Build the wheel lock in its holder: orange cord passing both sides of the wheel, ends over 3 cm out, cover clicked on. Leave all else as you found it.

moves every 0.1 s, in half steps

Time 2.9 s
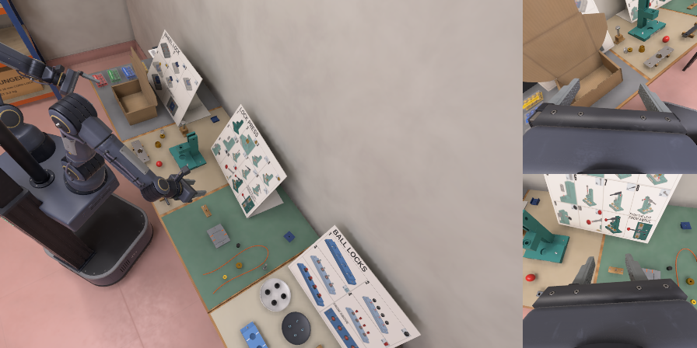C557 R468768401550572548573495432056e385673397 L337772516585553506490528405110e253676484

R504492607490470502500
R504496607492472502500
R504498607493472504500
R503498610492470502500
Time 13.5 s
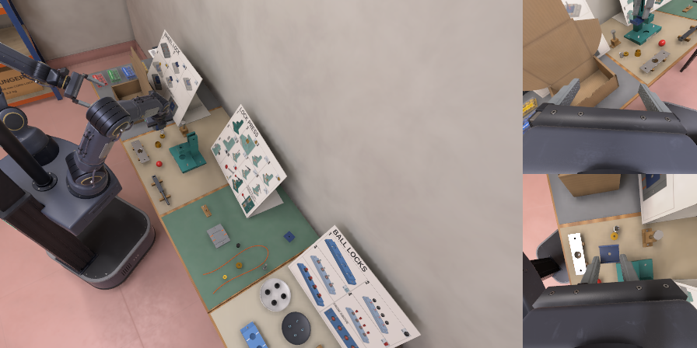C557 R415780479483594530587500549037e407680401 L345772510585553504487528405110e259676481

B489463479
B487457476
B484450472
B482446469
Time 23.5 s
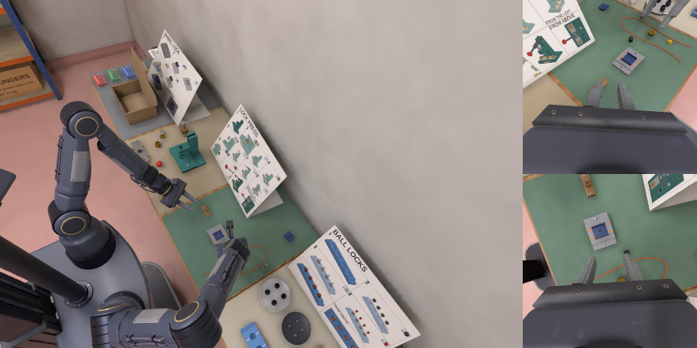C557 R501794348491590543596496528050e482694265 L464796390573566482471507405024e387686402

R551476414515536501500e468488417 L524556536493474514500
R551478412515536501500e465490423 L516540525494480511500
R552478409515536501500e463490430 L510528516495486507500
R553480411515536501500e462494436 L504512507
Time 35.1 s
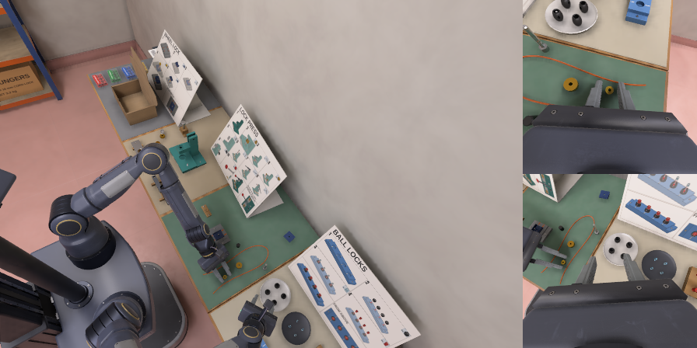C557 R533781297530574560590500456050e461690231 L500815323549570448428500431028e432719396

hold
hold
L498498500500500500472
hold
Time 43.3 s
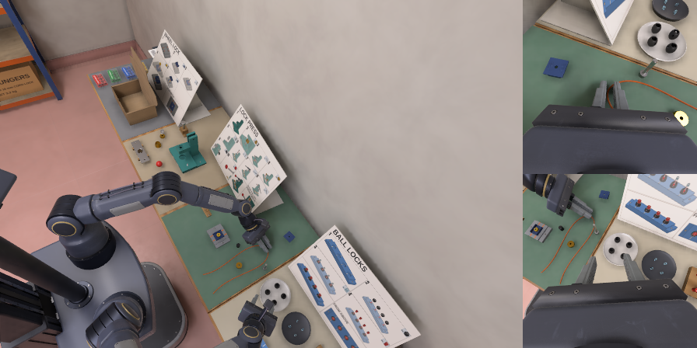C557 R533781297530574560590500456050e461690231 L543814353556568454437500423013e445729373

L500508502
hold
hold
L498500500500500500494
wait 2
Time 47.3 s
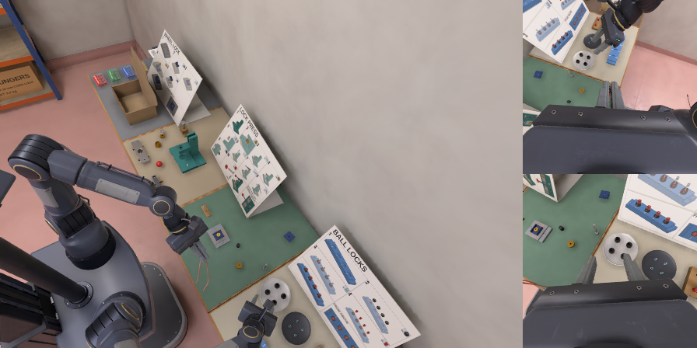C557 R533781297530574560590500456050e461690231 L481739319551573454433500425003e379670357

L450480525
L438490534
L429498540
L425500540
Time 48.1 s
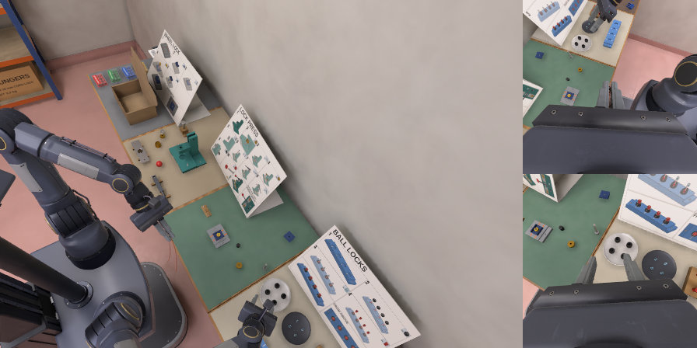C557 R533781297529574560590500456050e461690231 L453739334551572454433500426003e351674378

L455530528
L474552520
L493568514
L512574516
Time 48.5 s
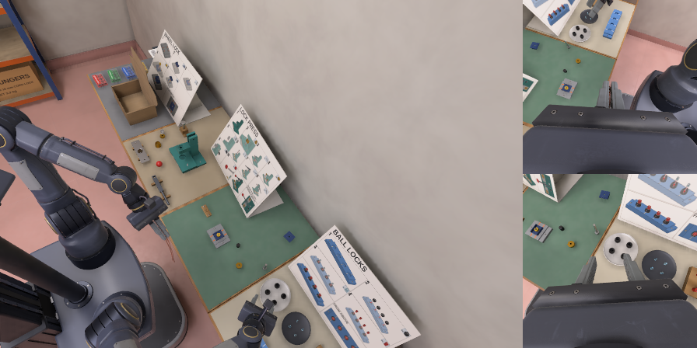C557 R533781297530574560590500456050e461690231 L449751338551573454433500426003e348675381

L527574521
L545566531
L557562539e613484443
L564558544502500502500
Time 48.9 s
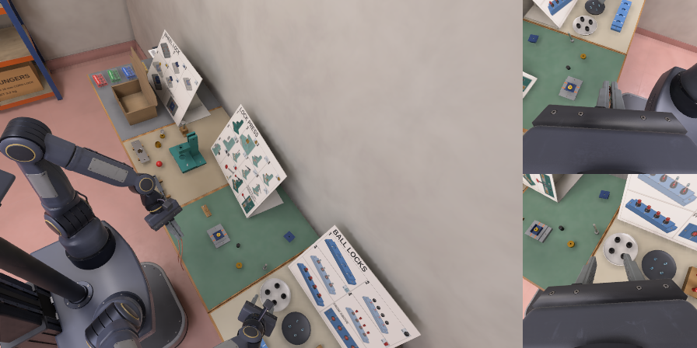C557 R533781297530574560590500456050e461690231 L459765345550573454433500425003e368670369

L567558545
L566558543
L566562543
L564564542
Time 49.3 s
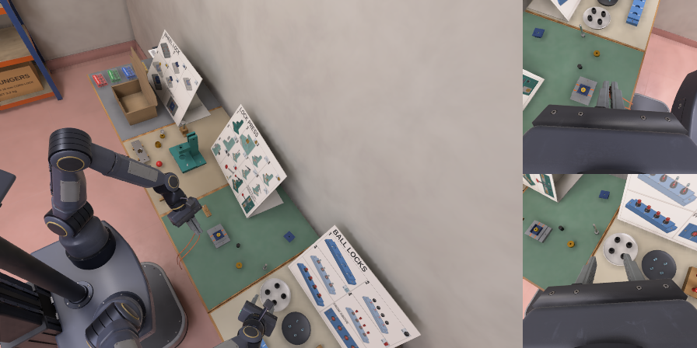C557 R533781297530574560590500456050e461690231 L474779355550574455433500426003e393674367

L560564541502500500500
L555562537
L555560535e581552514
L550558534e573554515
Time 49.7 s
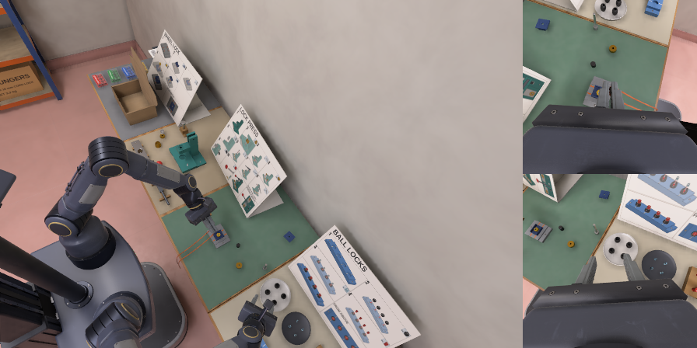C557 R533781297530574560590500456050e461690231 L487793363549575455433500426003e413685370

L545552531e561550516
L543546530e552548516
L538540527
L534534524
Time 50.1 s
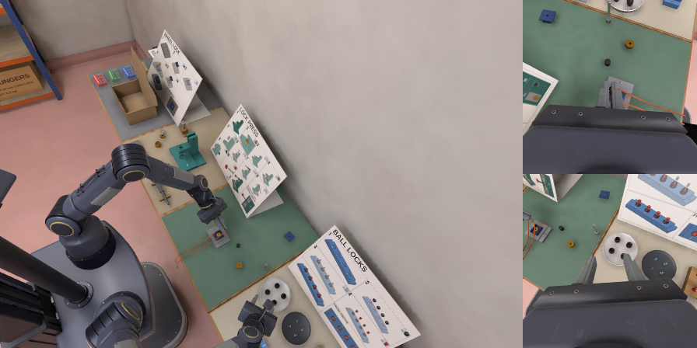C557 R533781297530574560590500456050e461690231 L496803369549574455433500426003e424695374

L529528520
L519520514
L512512508
L505504505
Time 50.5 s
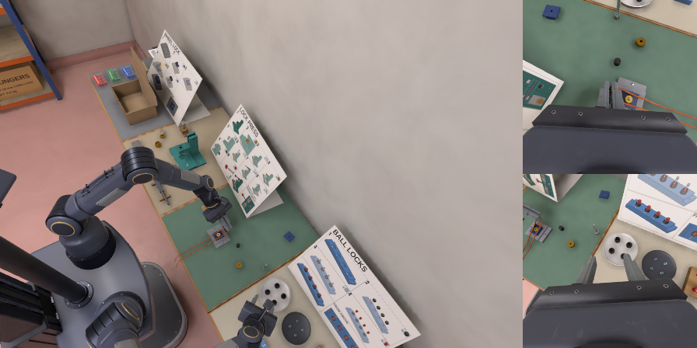C557 R533781297530574560590500456050e461690231 L500807372550574455433500426003e429701375

hold
hold
hold
hold
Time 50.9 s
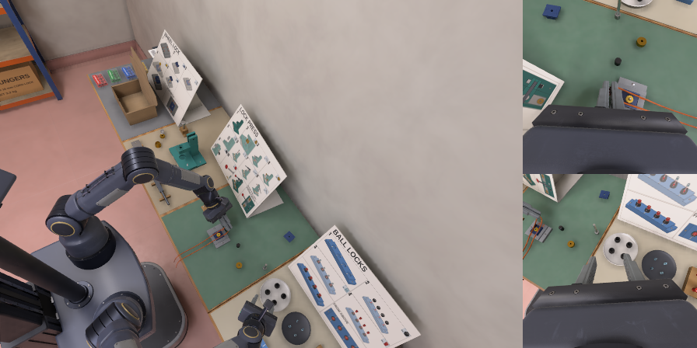C557 R533781297530574560590500456050e461690231 L500807372550574455433500426003e429701376

hold
hold
hold
hold
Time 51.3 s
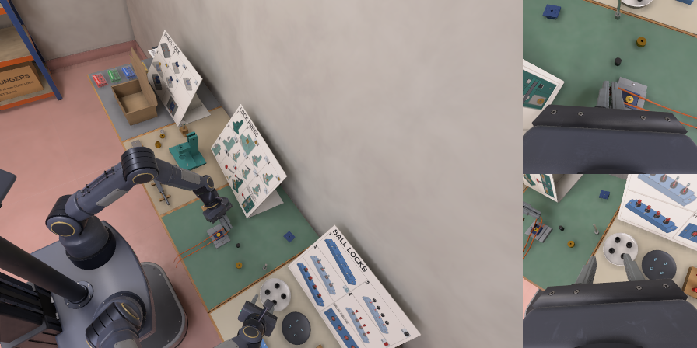C557 R533781297530574560590500456050e461690231 L500807372550574455433500426003e429701376

hold
L496504501
L496512501
L496518499
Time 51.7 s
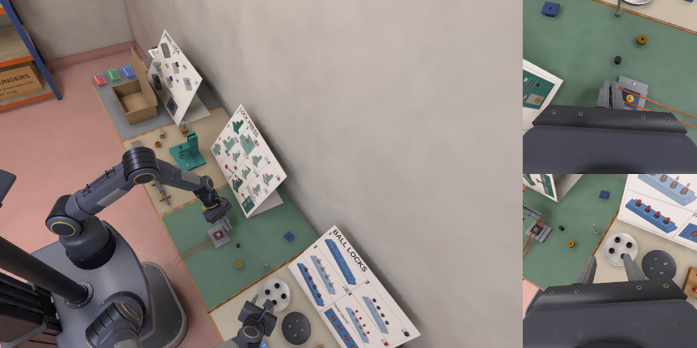C557 R533781297530574560590500456050e461690231 L500809372550574455433500426003e429702376

L496518499
L494516499
L496512499
L503508505497500496500
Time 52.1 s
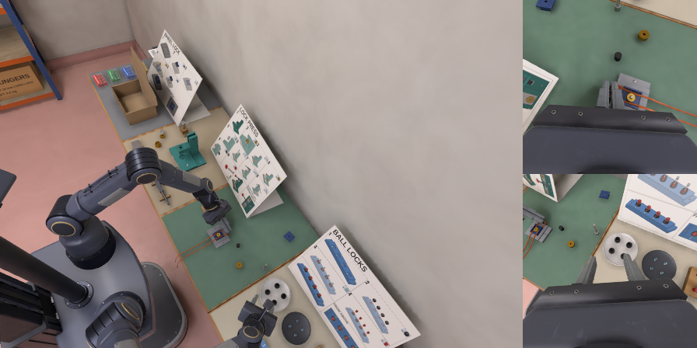C557 R533781297530574560590500456050e461690231 L500812371550574455433500426003e431704377

L515506511495500495500
L529506520
L540508526498500498500
L547506531e525538501
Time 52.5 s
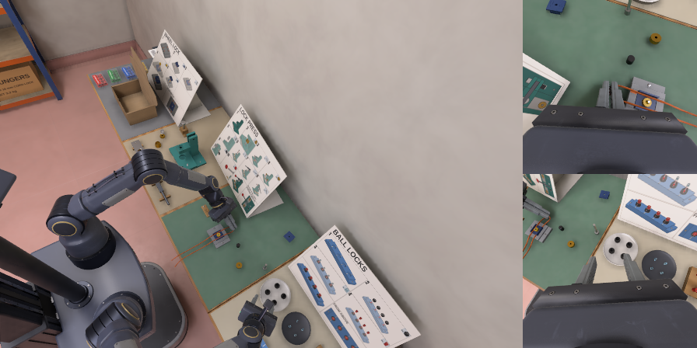C557 R533781297530574560590500456050e461690231 L507814376551572453433499426003e433709380

L548504535500500498500e525542501
L543500530
L532500524
L517498513
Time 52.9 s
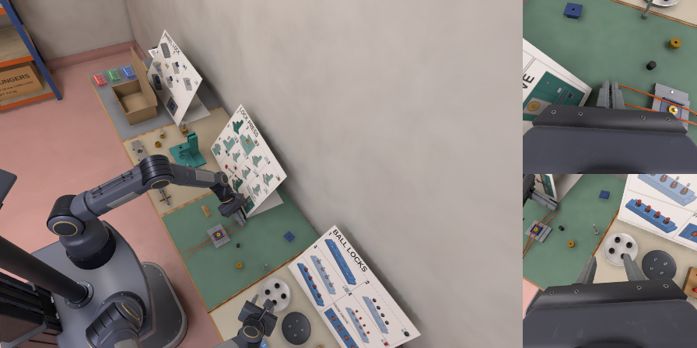C557 R533781297530574560590500456050e460690231 L515815382552572453433500426003e437716380

hold
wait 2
L498498500500500500509
hold
hold
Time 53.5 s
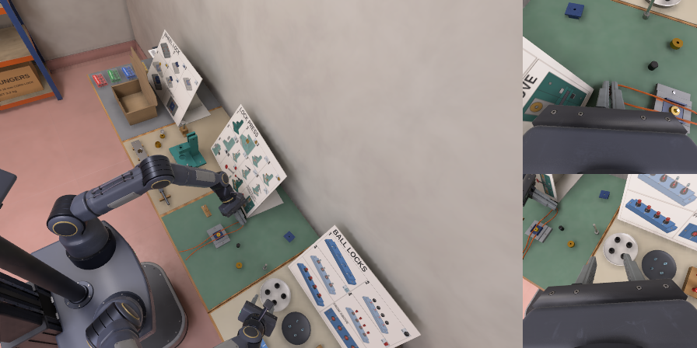C557 R533781297530574560590500456050e460690231 L515815382552572453433500426009e438717381

hold
hold
hold
R503504514500502500520 L498490500
R511510530502504500500 L496482501
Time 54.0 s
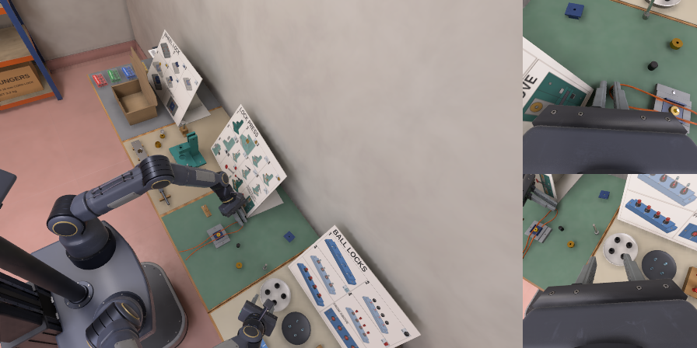C557 R534782298530574560589500455050e461691232 L515814382552572453433500426012e438717381

R522518555502506500500 L488470502500498500500
R530524573502510498500 L477460505500496500500
R535530589502512498500 L457448509500492498500
R538532592504514497500 L438444515500490498500
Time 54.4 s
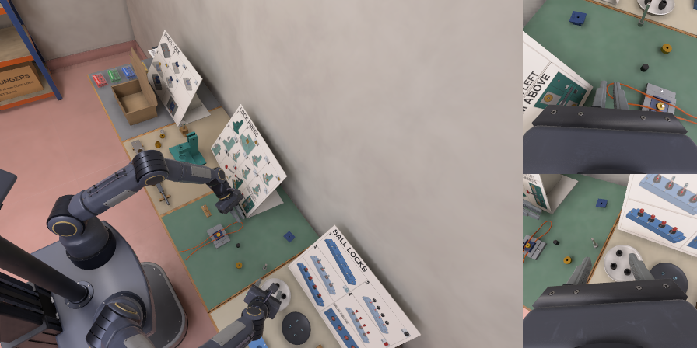C557 R540787312534573559587500450070e473695238 L511806383553572455436500424012e433708380

R539532596504514497500 L425446524500486500500
R540532592501514496500 L421454531500484500500e445436501
R541532596501514496500 L416458538500480500500
R541532596504516497500 L415466544500478500500
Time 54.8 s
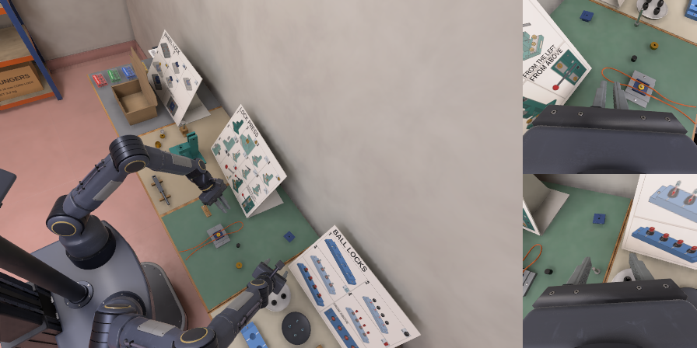C557 R549795333541572557581500442070e485700257 L494796389559571462446501416012e420693381

R540532592504514497500 L415472551498478500500
R540532592502514498500 L413474553498478500500
R537530586502514498500 L413474553500478500500
R534528583504512497500 L413474553500478500500
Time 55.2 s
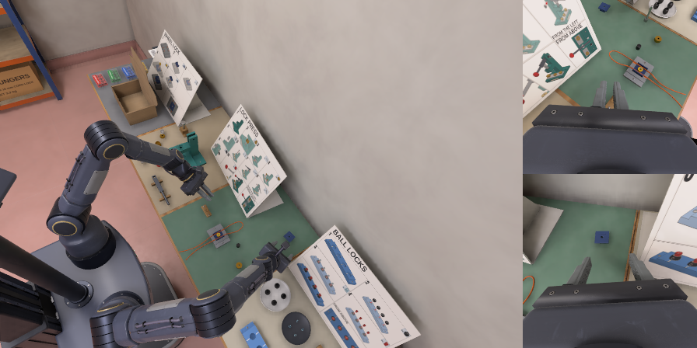C557 R557802352547570554575500434070e492706279 L476790400565571472460500408012e405684385

R531526569504512497500 L419474550500478500500e440474505
R527522558502510498500 L428476544500480500500e447478501
R519514543 L445482532500486500500e461486500
R512508528500504498500 L464490522500490500500
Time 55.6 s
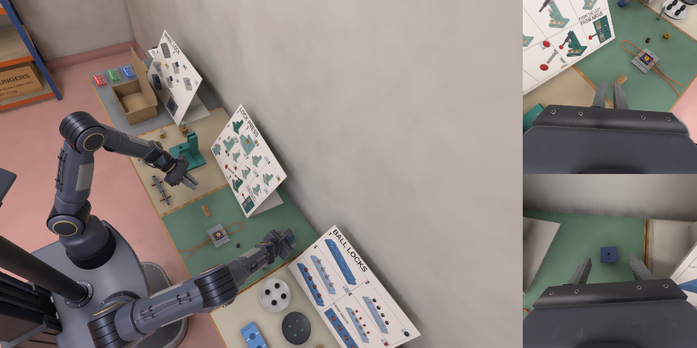C557 R562807365551569552571500429070e492713294 L461785409569570482474500404012e393679386

R504504511 L484494510
hold
hold
L500500498
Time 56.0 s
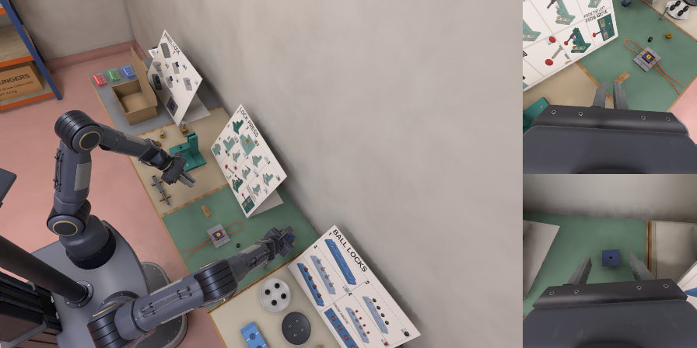C557 R563808367552569551570500429070e492713297 L459785410569571483476500403012e391679386

L498500498
hold
R500498498
hold
R500498498
R500498498
hold
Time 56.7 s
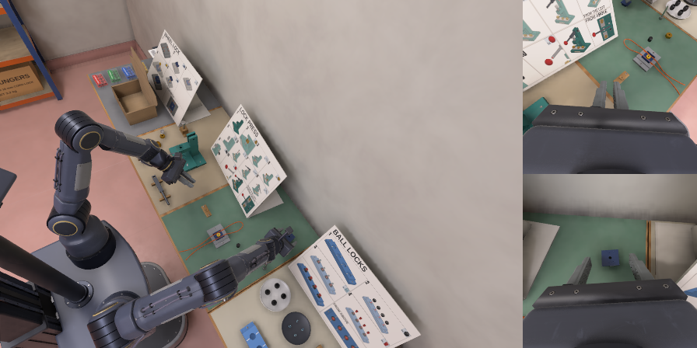C557 R563808367552569551570500429070e492713297 L459785410569571483476500403012e391679386

hold
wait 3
R505506505502500500487
R511516512
R515524515
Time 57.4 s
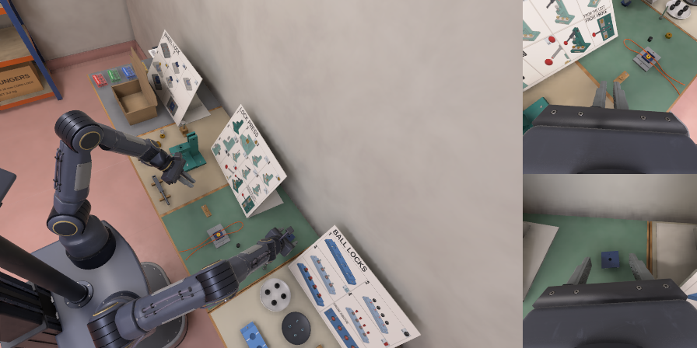C557 R565810368552568551570500429070e493716297 L459785410569571483476500403012e391679386

R515526515
R510522510
R505516503
hold
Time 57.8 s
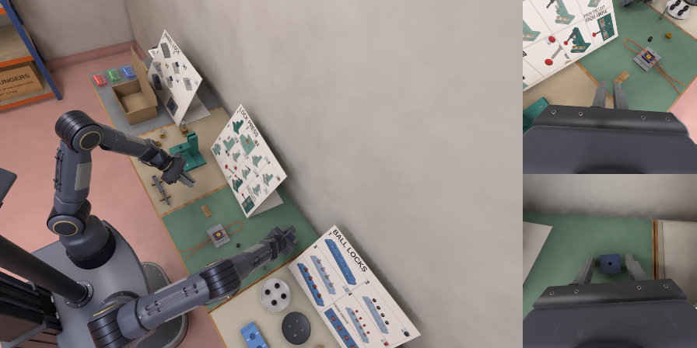C557 R567815371552568551570500429057e495721300 L459785410569571483476500403012e391679386

hold
hold
R498498498500500500460
R498498498500500500460
R498498498500500500460
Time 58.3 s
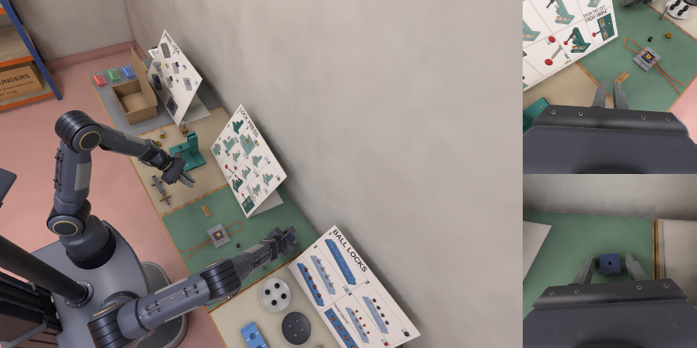C557 R567815370552568551570500429056e495722300 L459785410569571483476500403012e391679386

hold
R500498500500500500460
hold
hold
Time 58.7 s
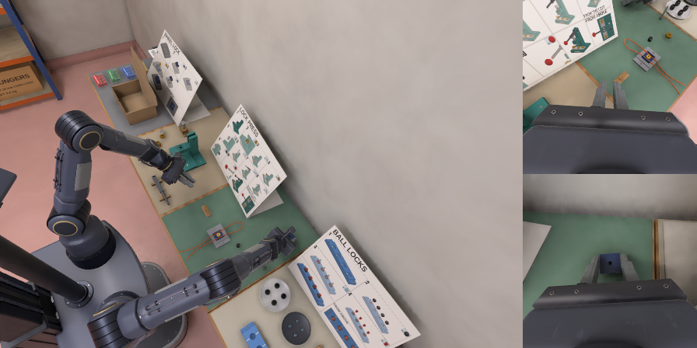C557 R567815371552568551570500429038e495722300 L459785410569571483476500403012e391679386

R498498498
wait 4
R498492498
R496484499
R485470497500502500500
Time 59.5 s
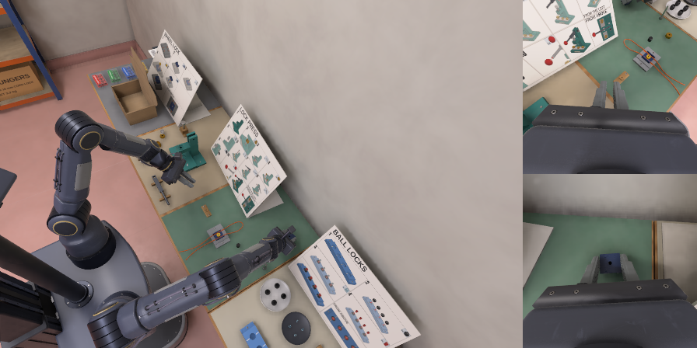C557 R567813370552568551570500428038e494720300 L459785410569571483476500403012e391679386

R469462496
R444456496500504500500
R425460491500506500500
R410470490500506500500e451436512
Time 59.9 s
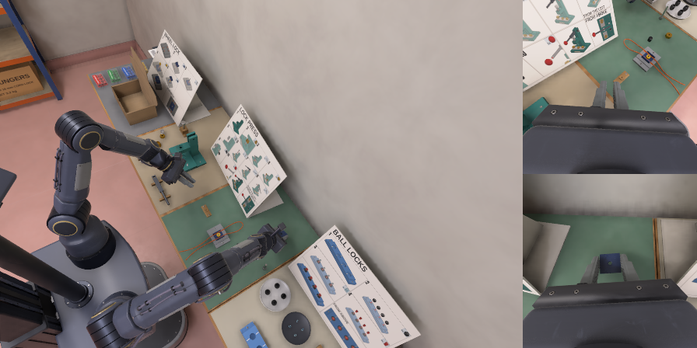C557 R554804369554568549567500426038e488709300 L459785410569571483476500403012e391679386

R400480490498506500500e448442517
R396490491498506500500e452454516
R393498488500508500500e454462516
R393500488500508500500e457468519
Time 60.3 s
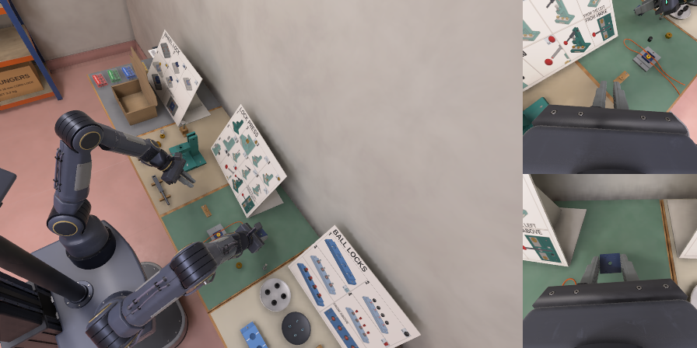C557 R532803367557568547564500423038e477698302 L459785410569571483476500403012e391679386

R394500490500506500500e457470521
R394500490500506500500e457474521
R394500490500508500500e458478523
R396500489498508500500e456482526
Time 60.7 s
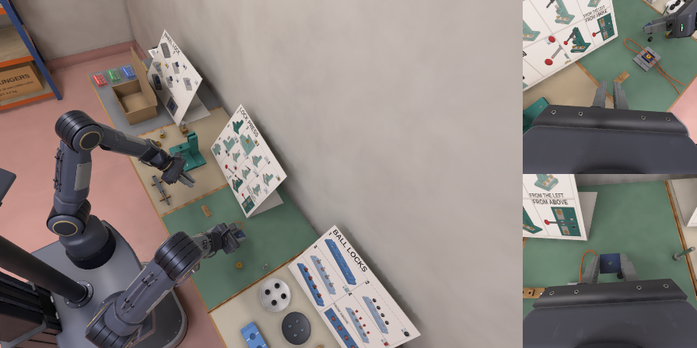C557 R509803364559568544559500420038e468692306 L459785410569571483476500403012e391679386

R398502491498506500500e457486528
R402506490500506500500e460492531
R410510490500506500500e465498536
R425514491500504500500e471504537
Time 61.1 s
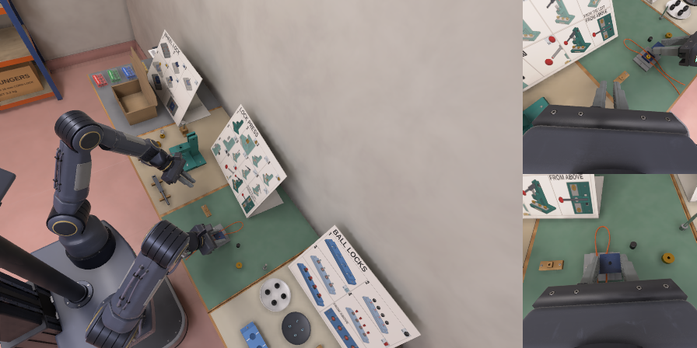C557 R490804362561568541556500417038e459690312 L459785411569571483476500403012e391679386

R435516493500504500500
R454512495
R469508496
R485504497
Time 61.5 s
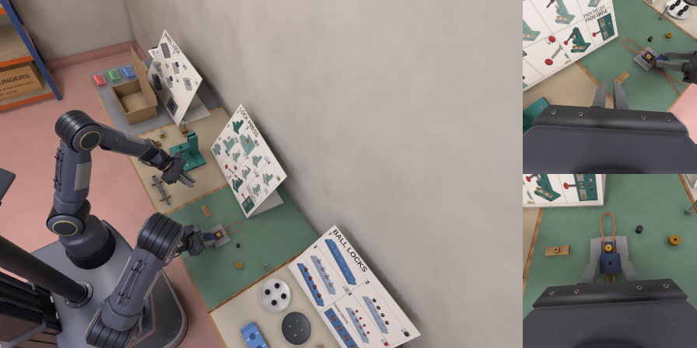C557 R481807361561568540555500416038e455691318 L459785411569571483476500403012e391679386

hold
hold
R500498498
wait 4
R512500508
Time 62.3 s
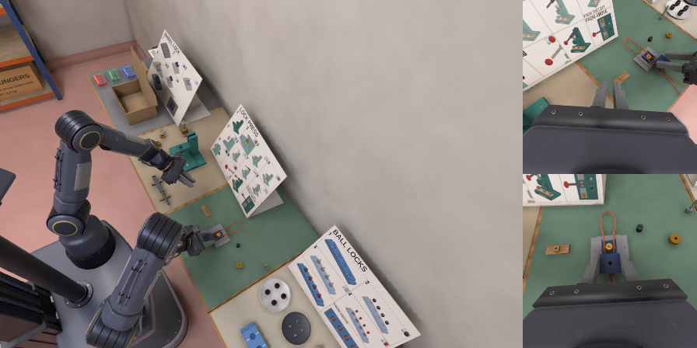C557 R481807361561568540555500416038e455692318 L459785411569571483476500403012e391679386

R526502515
R538504523
R542506526
R531508520
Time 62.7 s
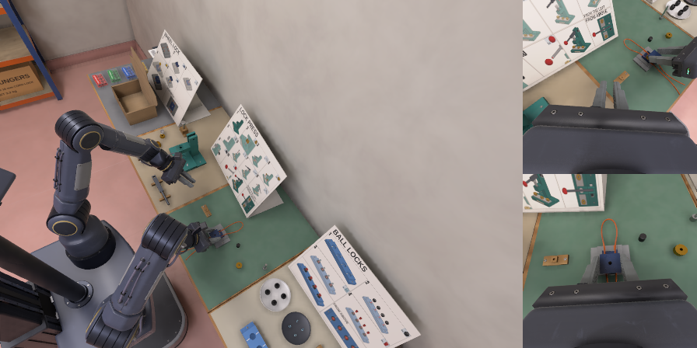C557 R488808366561568540555500416038e458693319 L459785411569571483476500403012e391679386

R516510509
R505508503
R500508500
R500506498
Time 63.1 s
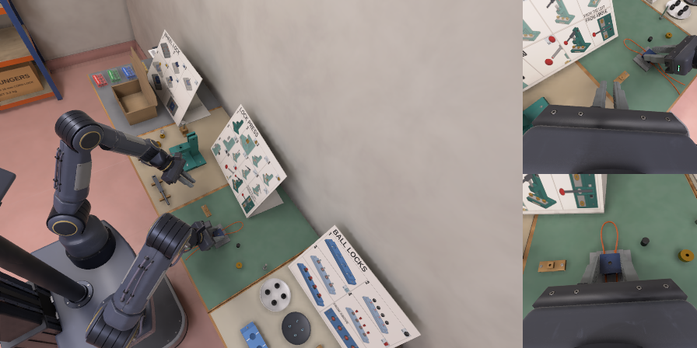C557 R490810368561568540555500416038e460696320 L459785411569571483476500403012e391679386

R500506498 L500498498
R500508498
R500510498
R500512498
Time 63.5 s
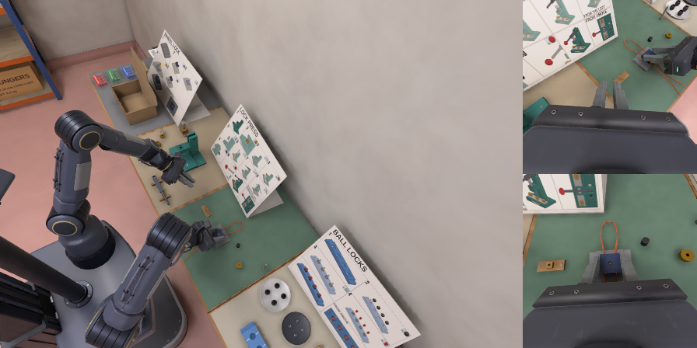C557 R490810368562568540555499416038e460696321 L459785410569571483476500403012e391679386

hold
hold
R499502496
R499494496
